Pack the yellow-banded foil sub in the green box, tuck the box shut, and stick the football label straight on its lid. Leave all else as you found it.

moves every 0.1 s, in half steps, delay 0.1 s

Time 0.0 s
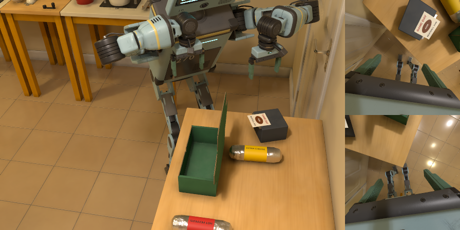C539 R509726596501600499407500464110e435683574 L586732592500600500407500464110e639690647

hold
R493500498 L499490506
R479500493 L498474514
R466500489 L497454522
R456500486 L498440530
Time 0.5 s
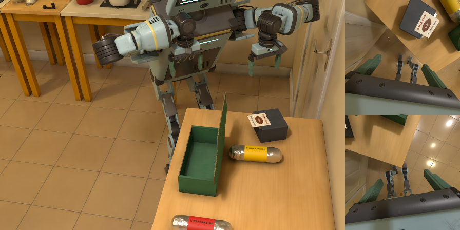C539 R506726595501600499406500465110e433684574 L586728594500600500407500464110e639689648

R459500487 L498442530
R468500489 L497456522
R482500494 L500476513
R495500497 L501492504
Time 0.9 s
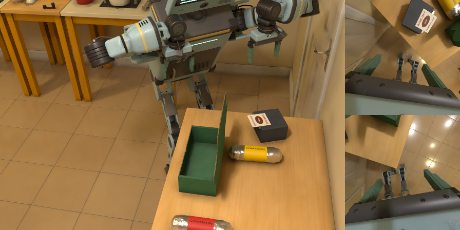C539 R498726592501600499406500465110e424688576 L585717600500600500407500464110e639684651

hold
hold
hold
B500499501
B499496503
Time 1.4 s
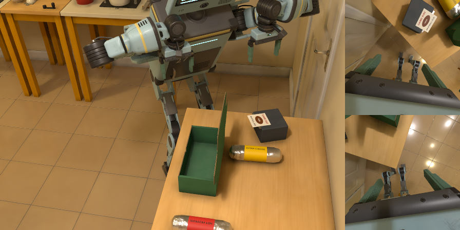C539 R498726592501600499407500465110e423688576 L586716600500600500407500464110e639684652

B498492505
R497500500 B498488508
B497484510
B497481513
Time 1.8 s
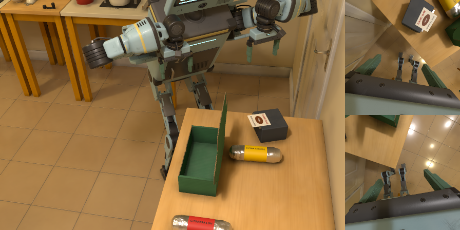C539 R496726592500600499407500463110e422688574 L584716601500600500407500463110e636684653

B496478515
B495474517
B495471519
B495469521
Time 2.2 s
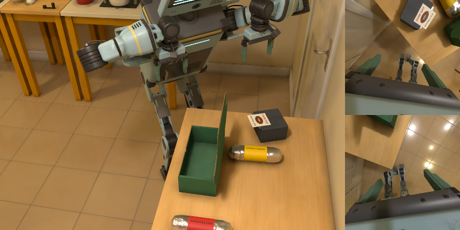C539 R491726589500600499409500459110e417688569 L578716602500600500409500458110e628684657

B494467522
B494465523
B494464524
B494463525
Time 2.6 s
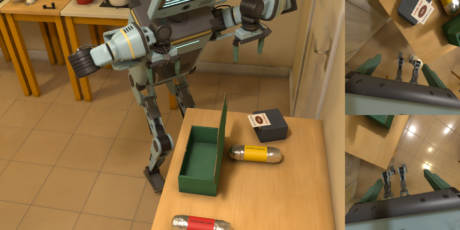C539 R482726585501600499412500452110e410688557 L568716604500600500412500452110e612684663

B494462526
B494462526
B494462525
B493463525
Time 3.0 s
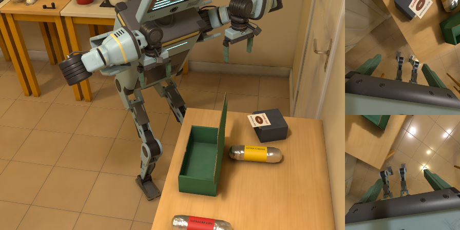C539 R473726579501600500416500445110e403688546 L558716606500600500417500445110e597684668

B494464524
B494466523
B494468522
B495470521
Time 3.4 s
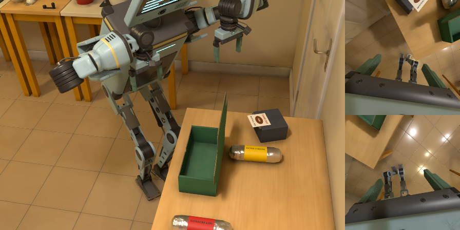C539 R466726574501600500420500440110e400688538 L549716606500600500420500440110e586684671

B495472519
B496475517
L500500500 B496478514
B497481512
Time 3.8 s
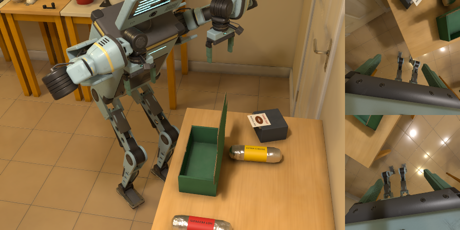C539 R460726569501600500424500435110e396688528 L540716606500600500424500435110e572684673

B497485510
B498489508
B498493505
B499496502
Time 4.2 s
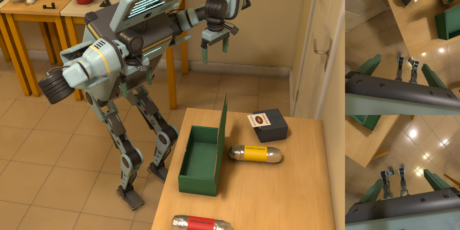C539 R458726567501600500426500433110e394688525 L537716606500600500426500433110e568684674

B501497502
B503496504
B506491507
B509486510
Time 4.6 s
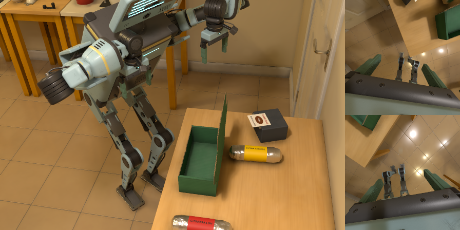C539 R458726566501600500427500432110e395688522 L537716606500600500427500432110e566684673

B511482514
B514479517
B516475519
B518472521
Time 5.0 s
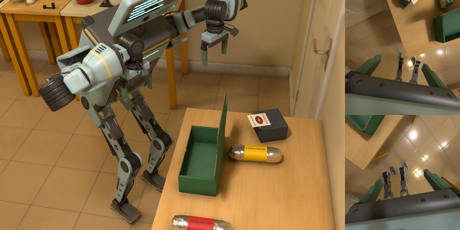C539 R459726558501600500429500429110e398688513 L536716602500600500430500429110e564684670

B520470524
B521468526
B522466527
B523465528
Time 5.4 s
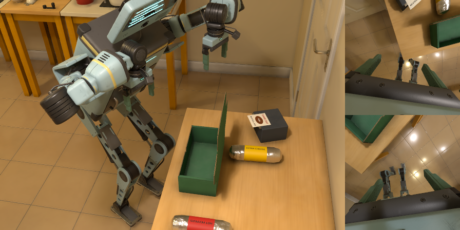C539 R463726545501600500434500424110e405688496 L536716594500600500435500424110e559684665

B524464528
B525463528
B524463529
B524464529
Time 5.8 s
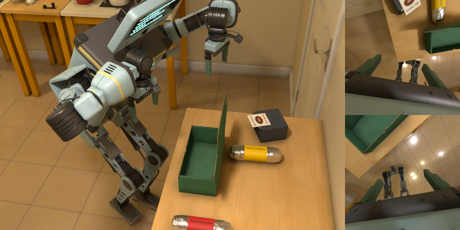C539 R469726528501600500442500418110e418688471 L537716583500600500443500418110e552684655

B523466527
B522468525
B520470524
B518472522
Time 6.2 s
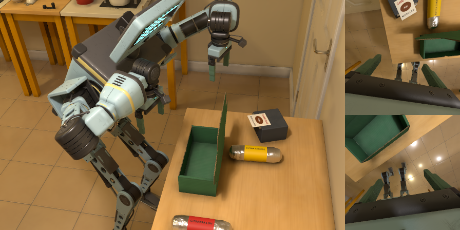C539 R476726514501600500449500414110e429688453 L539716575500600500450500414110e548684648

B516474520
B514478517
B512482515
B509486511
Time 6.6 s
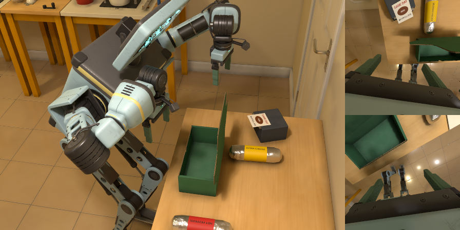C539 R480726505501600500454500411110e435688444 L541716569500600500454500411110e546684643

B506490508
B504494505
hold
hold
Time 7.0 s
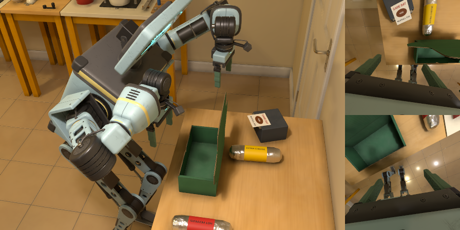C539 R483726501501600500456500410110e440688438 L542716567500600500457500410110e545684641

hold
hold
hold
hold
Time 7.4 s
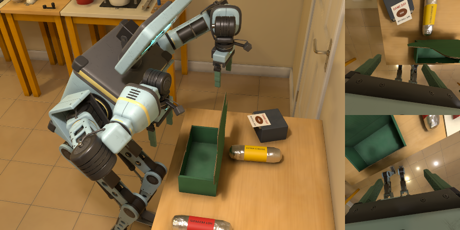C539 R483726501501600500456500410110e440688438 L542716567500600500457500410110e545684641

hold
L515508493500498500476
L535516483500496500500
L555528466500494500500
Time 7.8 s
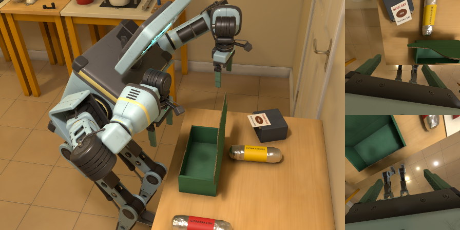C539 R483726501501600500456500410110e440688438 L543717566500600500457500410110e545684640

L569536452500492500500
L574542439500488500500e511514443
L572546427499488498500
L568550418499490498500
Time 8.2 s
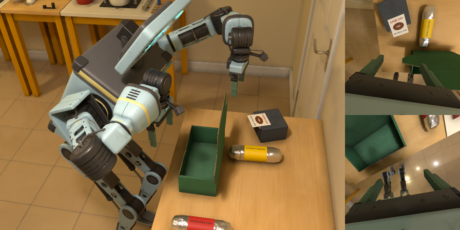C539 R483726501501600500456500410110e440688438 L559725555499600501464500407086e548689627

L561554416499488498500
L550562415499488498500
L538570416499488498500
L522580421499488498500
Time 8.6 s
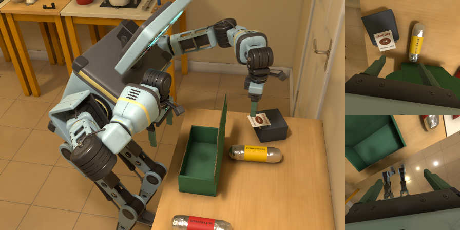C539 R483726501501600500456500410110e440688438 L570736539499600501471500404086e549694612

L508588430499488498500
L500592446499490498500
L497586461499492498500
L498564476
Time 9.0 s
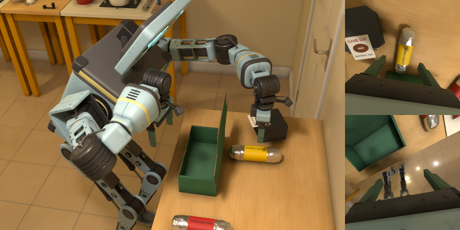C539 R483726501501600500456500410110e440688438 L573757524500600501480501402086e547706595

L500542487
L499520496e499502496
L499506498
hold
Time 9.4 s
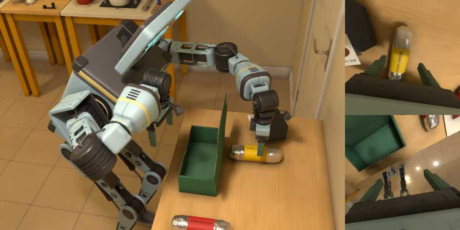C539 R483726501501600500456500410110e440688438 L573765521500600500481500402086e547709594

hold
L501514502
L501528504498498501497
L501542507
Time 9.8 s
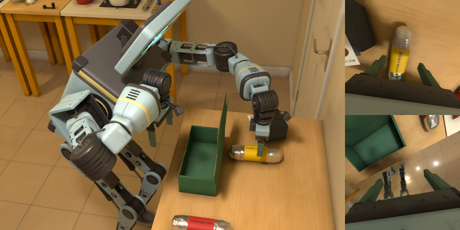C539 R483726501501600500456500410110e440688438 L573767521500600500482500402086e547710595

L502548506500500500497
L501548504
L500542503500500500497
L501534502
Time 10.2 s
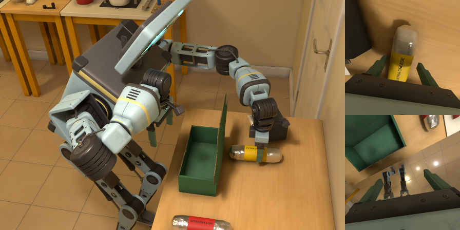C539 R483726501501600500456500410110e440688438 L573776522500600500482500402081e548714595

L501528502500500500497
L500514500
L500504500500500500497
hold
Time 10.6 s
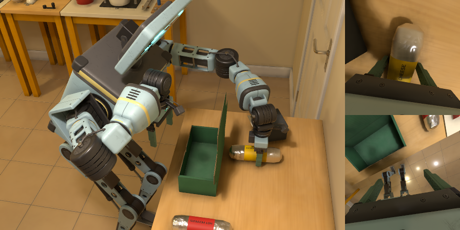C539 R483726501501600500456500410110e440688438 L573782523500600500482500402075e548717595

L500500500500500500497
hold
L500500500500500500497
hold
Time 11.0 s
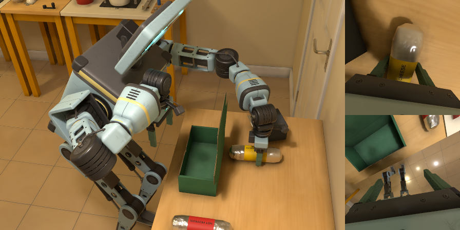C539 R483726501501600500456500410110e440688438 L573782523500600500482500402066e548717595

L500500500500500500497
hold
L500500500500500500497
hold
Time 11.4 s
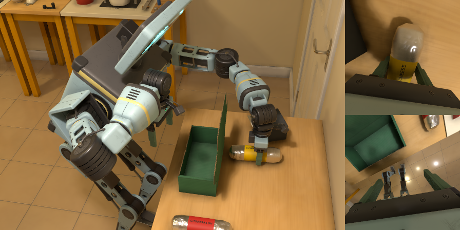C539 R483726501501600500456500410110e440688438 L573782523500600500482500402060e548717595

L499500498500500500497
hold
L499500498500500500497
L500500500
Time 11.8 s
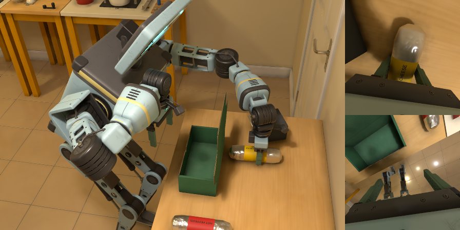C539 R483726501501600500456500410110e440688438 L573782523500600500482500402058e548717595

L500496500
L500482500
L500462500
L504440502
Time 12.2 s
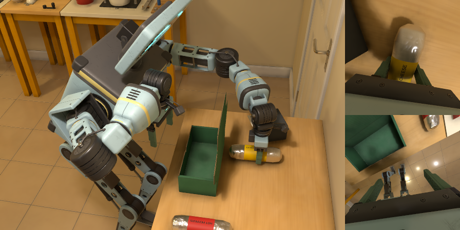C539 R483726501501600500456500410110e440688438 L573780523500600500482500402057e548716595

L507422502
L508406504497494500500
L508394507496486498500
L506390508495476497500
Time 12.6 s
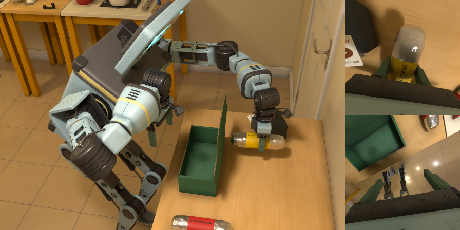C539 R483726501501600500456500410110e440688438 L575759524501600498487498401057e548706597

L502390509493470498500
L499392511492466499500
L496390514490466497500e492440522
L494390515492466496500e486438521
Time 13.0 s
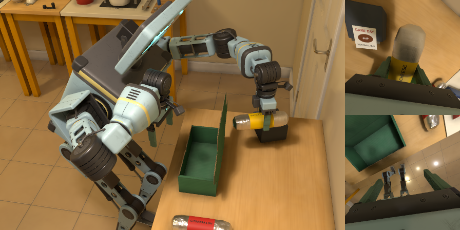C539 R483726501501600500456500410110e440688438 L575735526504600492512492401057e546693602

L490392516492466496500
L482394517490464497500
L475400520490462497500
L462416523492464496500
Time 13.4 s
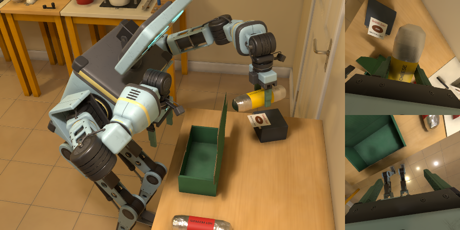C539 R483726501501600500456500410110e440688438 L571712530510599487538485409057e543681607

L453436525492470496500
L459458520493478498500
L471476515494484499500
L485490507
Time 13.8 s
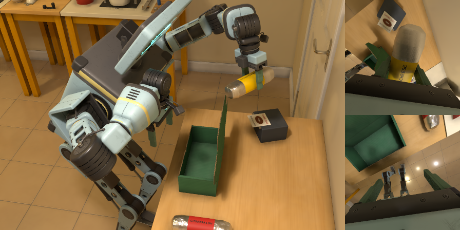C539 R483726501501600500456500410110e440688438 L563702534515598485554479418057e541676614

L496496501500498500500
hold
hold
hold
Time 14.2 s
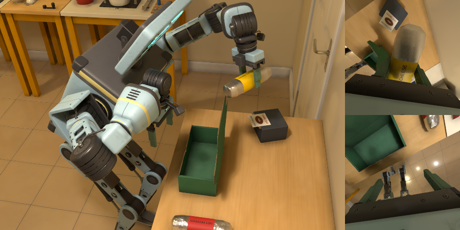C539 R483726501501600500456500410110e440688438 L562702534515598485555479419057e541675614

B498497502
B494492506
B489486510
B485480514
B481475517
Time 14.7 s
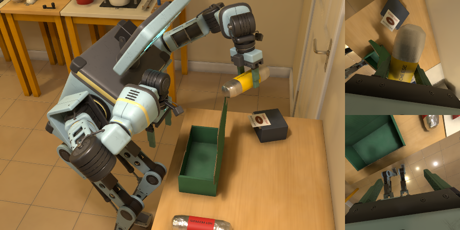C539 R481726500501600500458500409110e438688437 L560702535515598485556479420057e537675614

B479471520
B477469522
B475466524
B473465525
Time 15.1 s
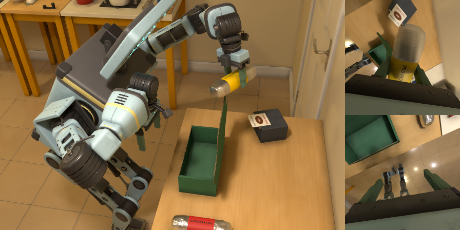C539 R470726496501600500464500407110e432688429 L547702535516598486561479424057e516675613

B473464525
B474465524
B476467523
B478469522
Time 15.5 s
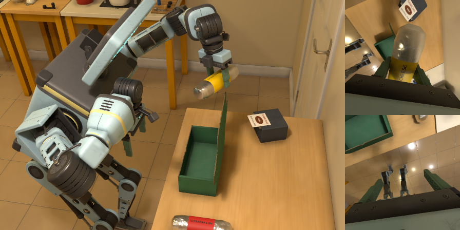C539 R460726491501600500470500404110e427688422 L533702536517598487566479428057e501675611

B480472519
B483477516
B486482513
B490488509
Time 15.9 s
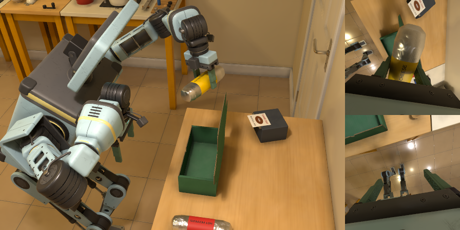C539 R451726485501600500477500403110e422688415 L521701534518598488571479433057e483675608

B495494505
hold
hold
hold
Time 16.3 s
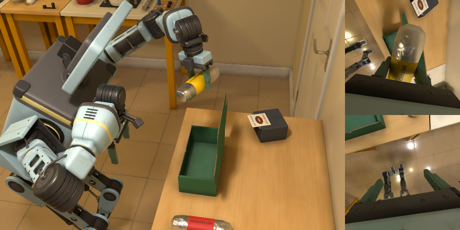C539 R449726484501600500478500402110e422688414 L519702535518598489572479434057e480675608

hold
hold
R516502495503510500460 L498516494501494502500
R538502490506522501460 L496540488501488504500
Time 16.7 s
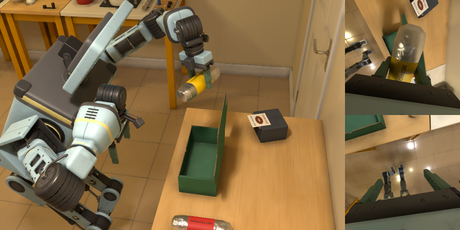C539 R450726485501600500478500402110e422688414 L519702535518598489572479434057e481675608

R563504483510538503460 L494566479501480507500
R582506478511550504460e508510501 L493584475501474507500
R595508475512558503460e512512503 L492598471502470509500
R604508473514562502460e519512508 L491604469502468509500
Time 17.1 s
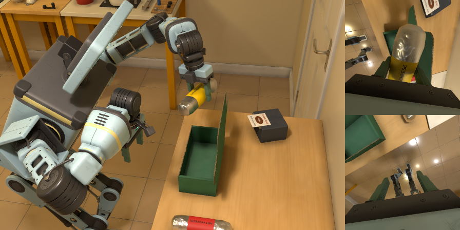C539 R465727481500600508448506415060e424691414 L518718530515599493583483447057e484682604

R608508472515564503473e523508513 L492608468503466510500
R608506472515564503500 L496606470502468512500
R608506472514564502500 L500598474502472509500
R610508471512564503500 L501586482501478507500
